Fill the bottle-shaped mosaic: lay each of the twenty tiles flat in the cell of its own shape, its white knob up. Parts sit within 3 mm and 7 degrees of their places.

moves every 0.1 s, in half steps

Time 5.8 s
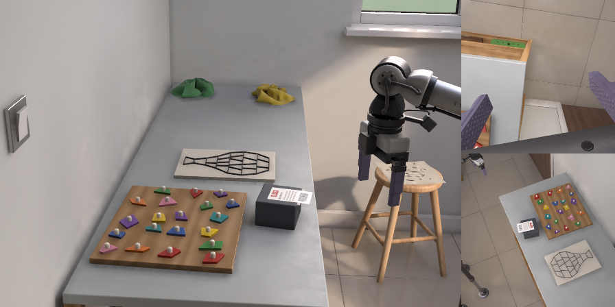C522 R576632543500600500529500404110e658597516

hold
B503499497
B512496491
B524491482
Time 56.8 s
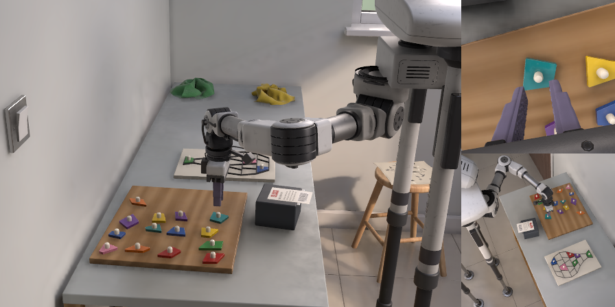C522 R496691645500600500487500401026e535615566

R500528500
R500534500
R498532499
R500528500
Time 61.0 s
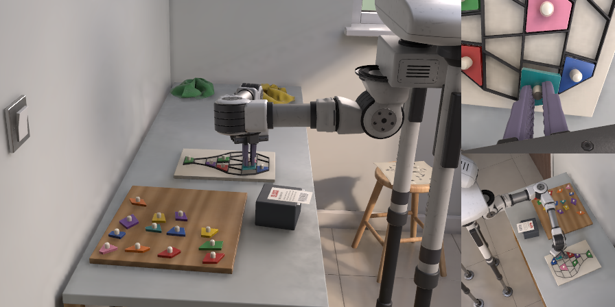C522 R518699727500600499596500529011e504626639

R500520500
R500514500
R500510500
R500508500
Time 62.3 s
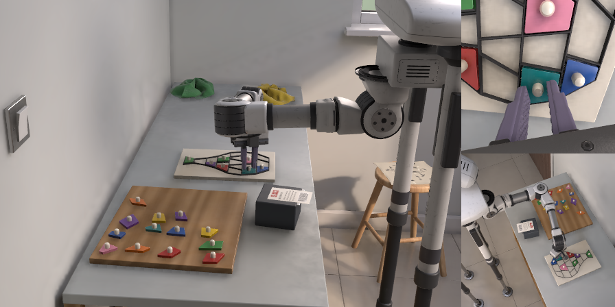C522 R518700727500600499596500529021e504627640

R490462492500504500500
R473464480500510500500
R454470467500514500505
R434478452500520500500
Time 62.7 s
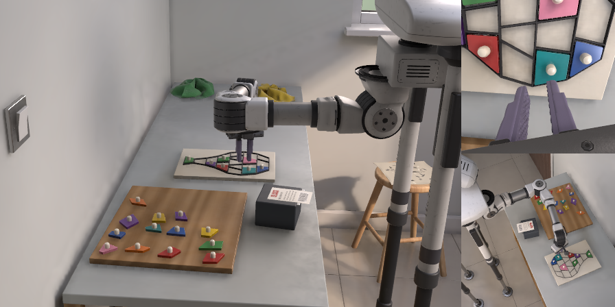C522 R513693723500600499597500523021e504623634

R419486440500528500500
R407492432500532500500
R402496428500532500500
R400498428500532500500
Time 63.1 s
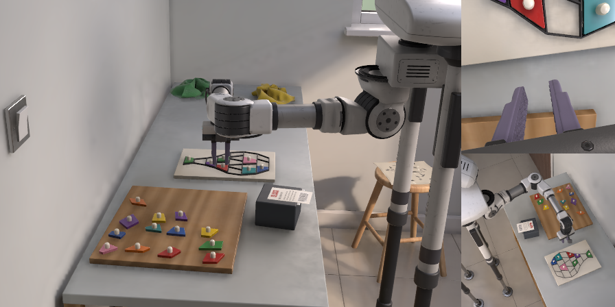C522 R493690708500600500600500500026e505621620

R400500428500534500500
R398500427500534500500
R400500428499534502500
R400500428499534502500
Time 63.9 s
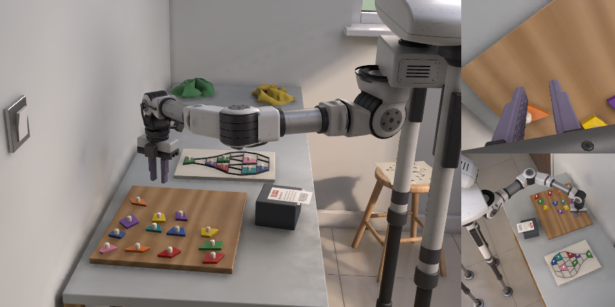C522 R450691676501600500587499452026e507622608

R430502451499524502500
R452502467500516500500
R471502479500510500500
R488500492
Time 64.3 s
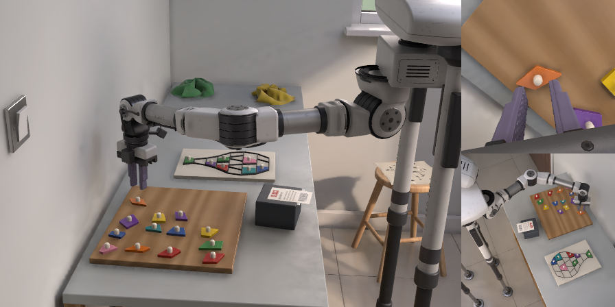C522 R438691667501600500580499440026e507623610

hold
R500500500
hold
R500504500
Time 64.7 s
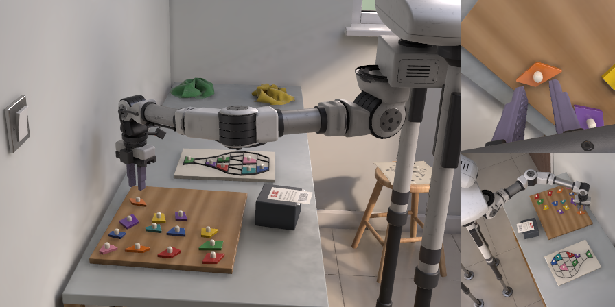C522 R438691667501600500580500440026e507623610

R500514500
R499528502
R499534502
R500532500
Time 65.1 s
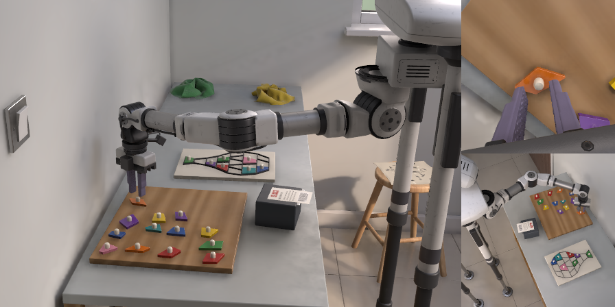C522 R438697667501600500580500440026e507625611

R501528498
R500522500
R500514500
R500508500500500500480
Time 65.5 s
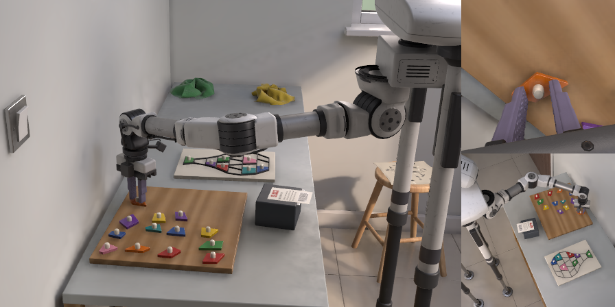C522 R438701667501600500580500440026e507628611

R500504500
hold
hold
hold
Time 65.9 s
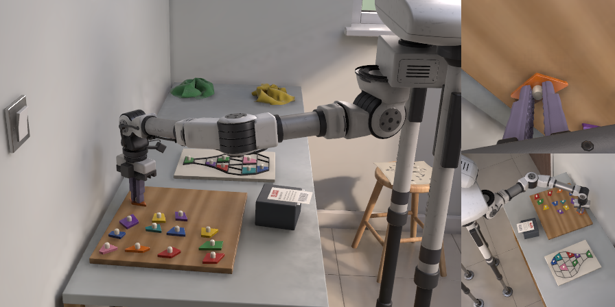C522 R438701667501600500580499440011e507628611

hold
R500498500
R500490500
R502478501
R503468503500498500500
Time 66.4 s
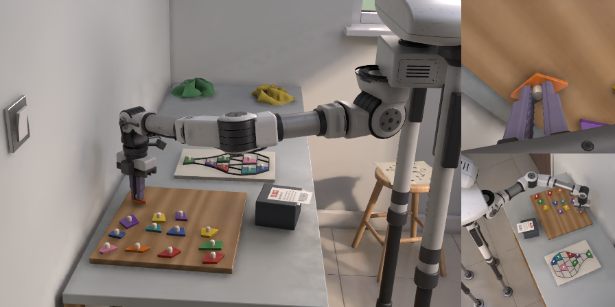C522 R438698667501600500580499440011e507627611

R507464509500492500500
R524468523500480500500
R544474538500466500500
R563478558500448500500e502490494
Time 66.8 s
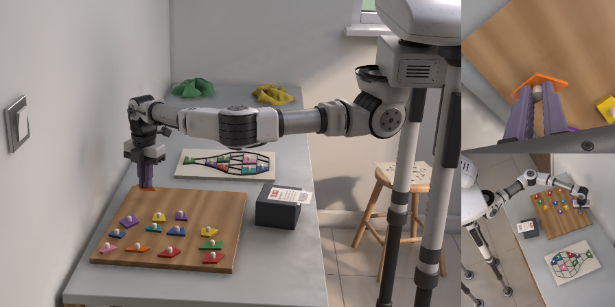C522 R445692674500600500590500457011e507623610

R578486574500436500500e499494504
R590494584500428500500e495494515
R595496588501422498500e494496523
R596498588501420498500e491498531
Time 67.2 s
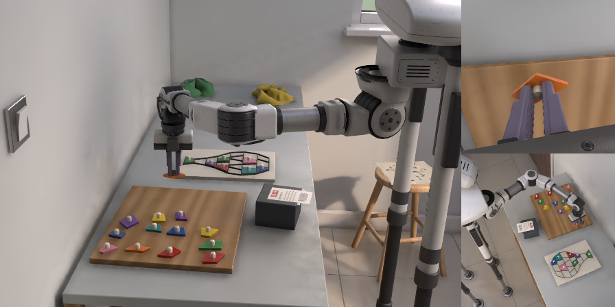C522 R464690692500600500599500511011e506621612

R596498588500420500500e491498539
R596500590500420500500
R594500590501418498500
R595500588501418498500
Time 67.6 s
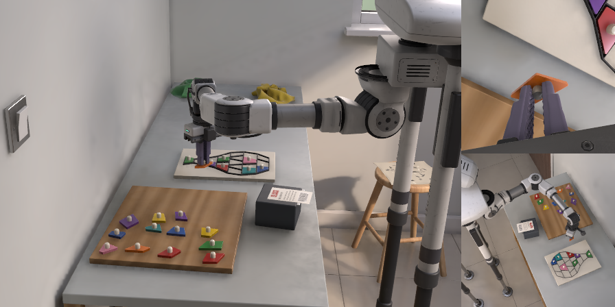C522 R485690712500600499575500566011e504621623

R596500588500420500500
R596500588500420500500
R596502590500420500500
R596506590500420500500
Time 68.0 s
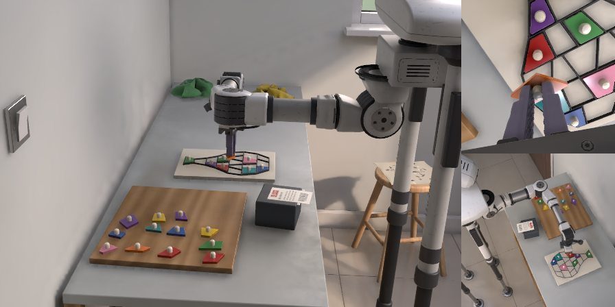C522 R507690731500600499525501597011e504621640

R595510588500420500500
R590516584502424501500
R583520577502430501500
R570520562501442498500
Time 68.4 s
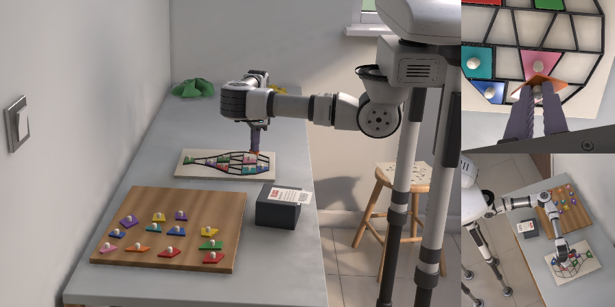C522 R526694749500600499471501596011e507623660

R551516547501456498500
R528510529500474500500e512518527
R513506513500488500500e505512510
R505502504
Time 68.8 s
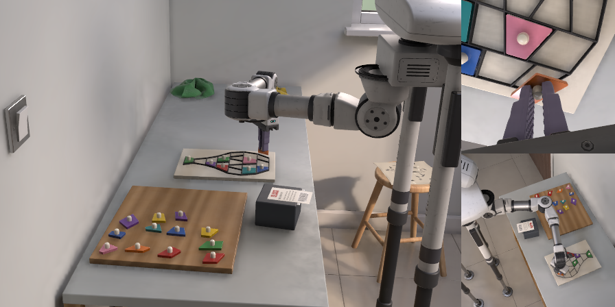C522 R531696754501600499455501589011e510626668

hold
hold
hold
R500512500
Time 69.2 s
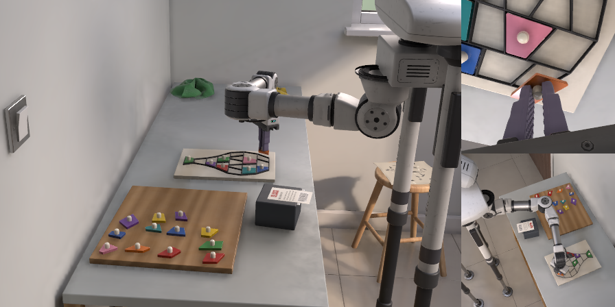C522 R531696755501600499455501589011e510626668

R500522500
R500522500
R500518500
R500516500
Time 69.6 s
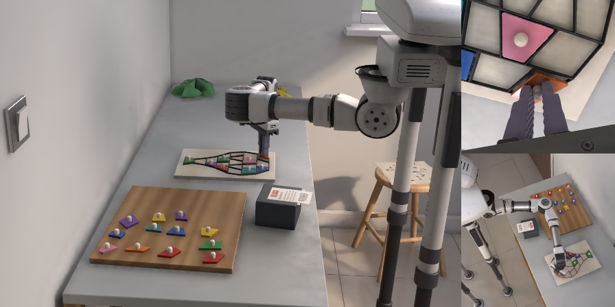C522 R531701755501600499455501589011e511628668

R500512500
R500508500
R500506500502500501510
hold
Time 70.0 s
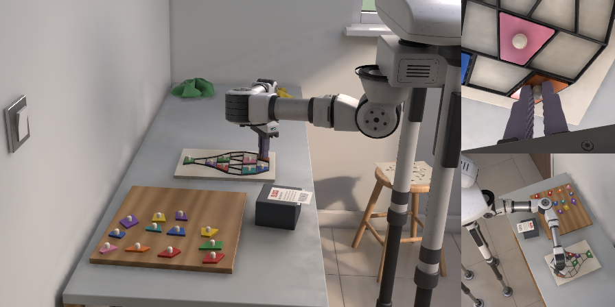C522 R531702755500600500455500589011e511629668

hold
hold
hold
hold
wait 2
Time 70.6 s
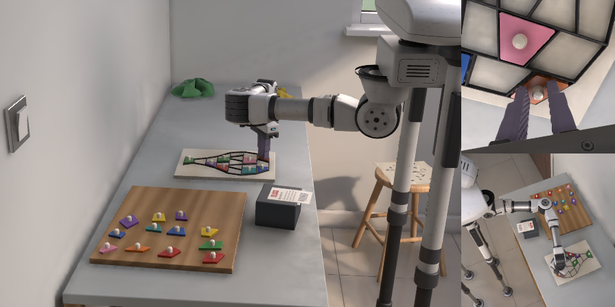C522 R531703755500600500455500589021e511629668

R500488500
R500476500
R497466497
R493464489
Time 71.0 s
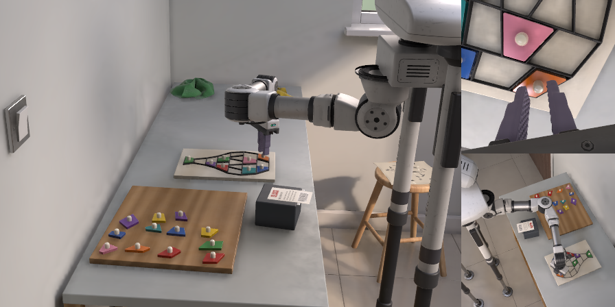C522 R531698754500600500455500589021e510627668

R484466473
R474470453500500500505
R460478431
R449484415
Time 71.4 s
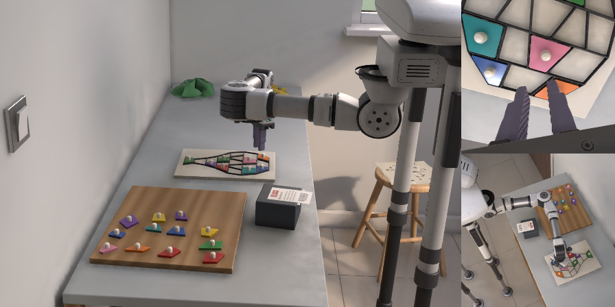C522 R526692744500600500455500589021e506623657

R445490403
R442496398498500499500
R441500395
R439500394
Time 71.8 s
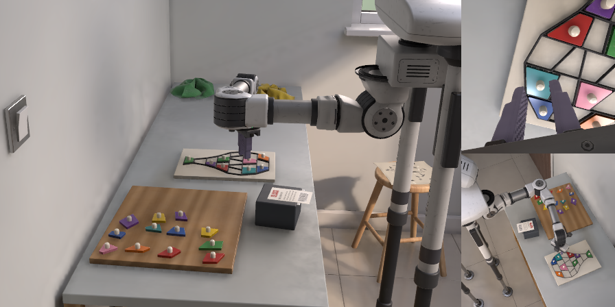C522 R513690722500600500455500589026e504621633

R439500394
R440500397e515504395
R440500397e521504402
R439500394
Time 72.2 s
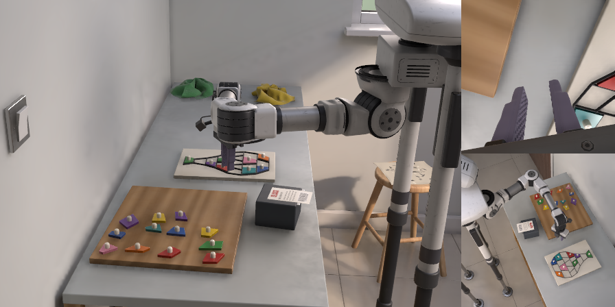C522 R500690699501600500455500589026e507621610

R439500394
R440500397
R440500397
R441502395
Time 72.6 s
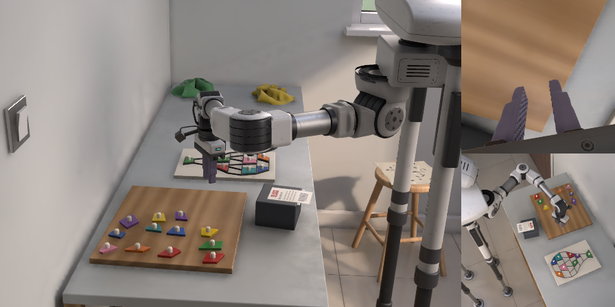C522 R487690676501600500455500589026e514620591

R441502395
R440502397
R447502410
R458502426
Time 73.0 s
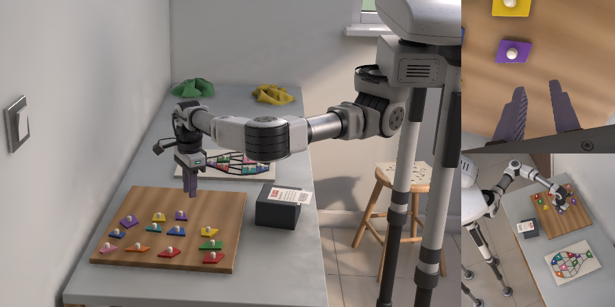C522 R475691654501600500455500589026e522619579

R471502450
R483502469
R492502487
R497500497500498500500
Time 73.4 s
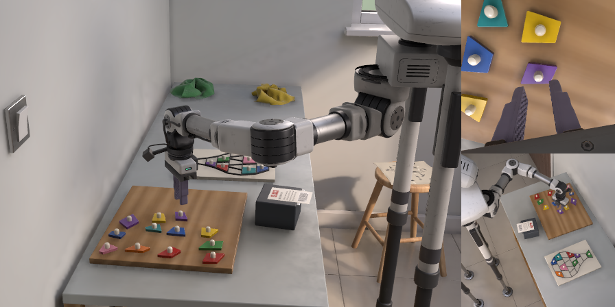C522 R470691646501600500455500589026e525619576

hold
hold
R502514501
R500530500
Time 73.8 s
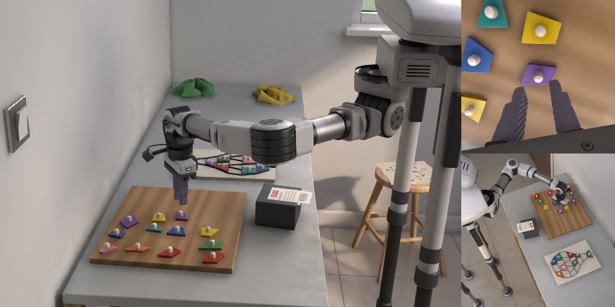C522 R470692646501600500454500589026e524620576

R499536502
R499532502
R500526500
R500522500
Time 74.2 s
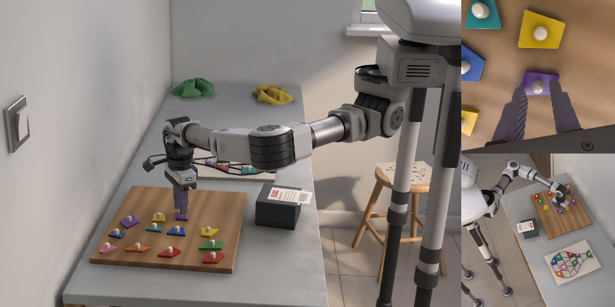C522 R470699647501600500454500589026e524623577

R500516500
R500510500500500500480
hold
hold
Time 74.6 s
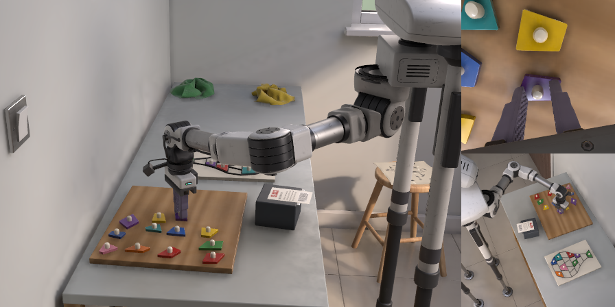C522 R470701647501600500454500589026e524624577

hold
hold
hold
R500498500
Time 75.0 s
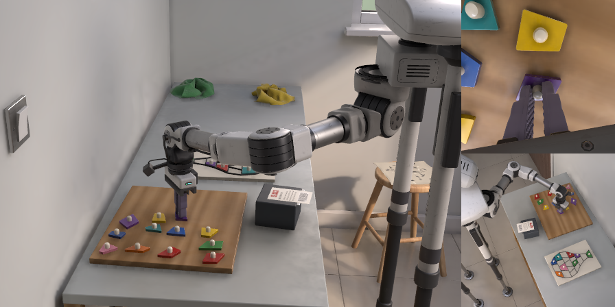C522 R470701647501600500454500589011e524624577

R500490500
R502478501
R503470503500502500500
R505466510500504500500
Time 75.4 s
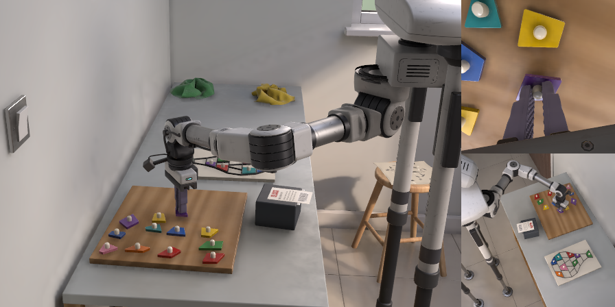C522 R471697647501600500455500589011e524622577

R509466530500512500500e488492511
R517470555500520500500
R528480579500528500500
R534486596500536500500
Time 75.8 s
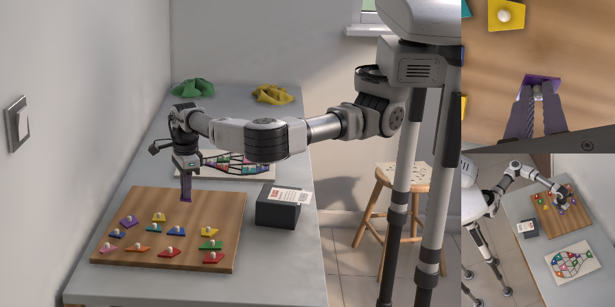C522 R474691658501600500468500595011e520620582

R536492610500540500500
R538496617500542500500
R542498618500544500500
R542500618502544501500
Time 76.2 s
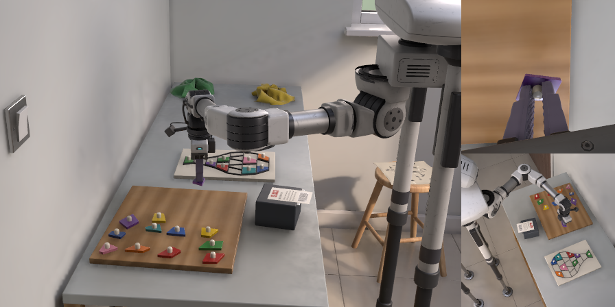C522 R482690683501600499499501600011e511619599

R540500617502544501500
R539500619500544500500
R541500620500544500500
R542500618502544501500
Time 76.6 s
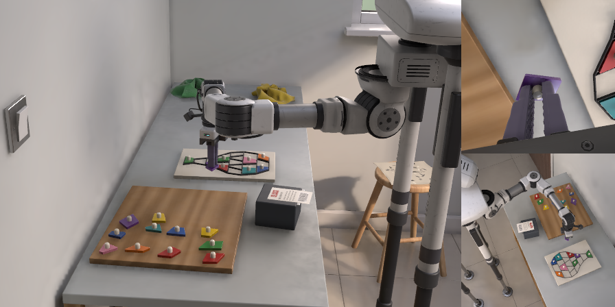C522 R491690709500600499533501594011e504620622

R540500617502544501500
R540500617502544501500
R542504618500544500500
R540510617500544500500
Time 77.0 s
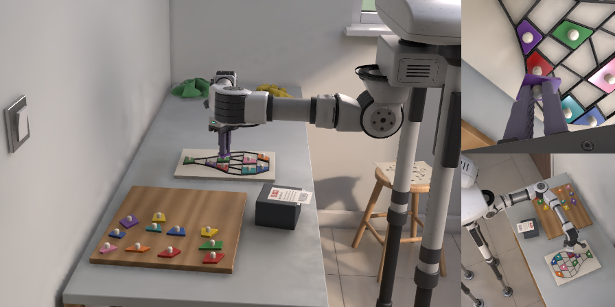C522 R500690735500600499562500578011e504621646

R537516612502542501500e524520610
R534520603502538501500e529526599
R529522582502530501500e528520577
R522518560502522501500
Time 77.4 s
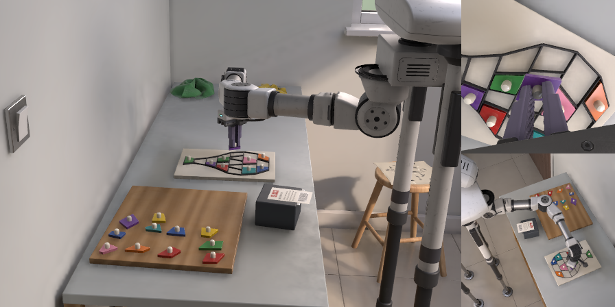C522 R508694757500600499582500557011e510625668

R511514536500514500500
R505506516500506500500
R501502504
hold
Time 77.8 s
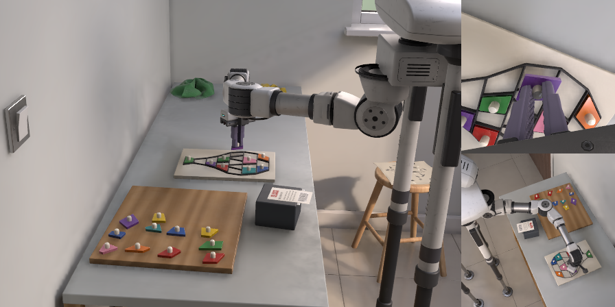C522 R509696762500600499586500552011e513626674

hold
R500500500
R500502500
R500510500
R500520500
R500522500
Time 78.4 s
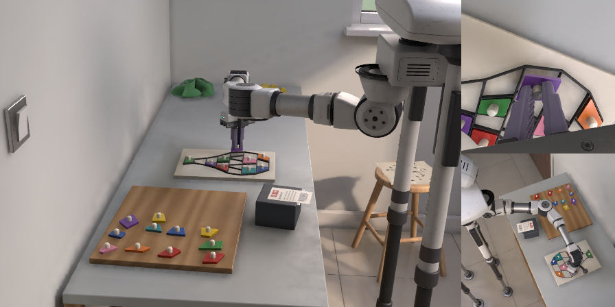C522 R509698762500600499585500552011e513628674

R500518500
R500514500
R500510500
R500508500
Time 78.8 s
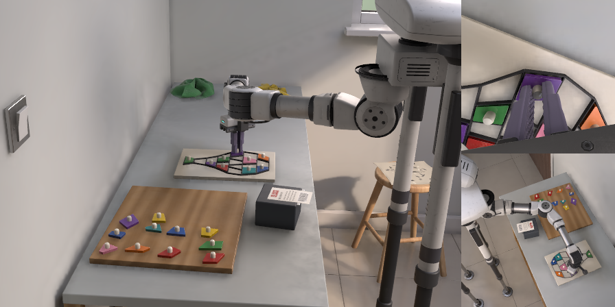C522 R509702762500600499585500552011e513629674

R500506500500500500510
hold
hold
hold
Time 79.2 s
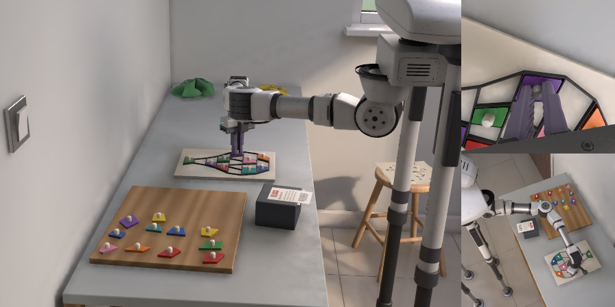C522 R509702762500600499585500552011e513630674

hold
hold
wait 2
R500490500
R500476500
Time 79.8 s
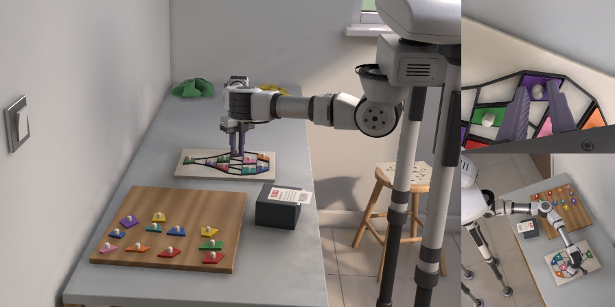C522 R509702762500600499585500552021e513629674

R499466496
R496462488
R485464469
R475470449500500500505
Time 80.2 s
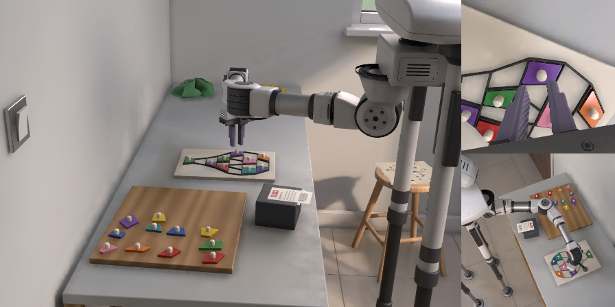C522 R508694759500600500585500552021e511625670

R465478424
R457486405
R451492392
R448496387
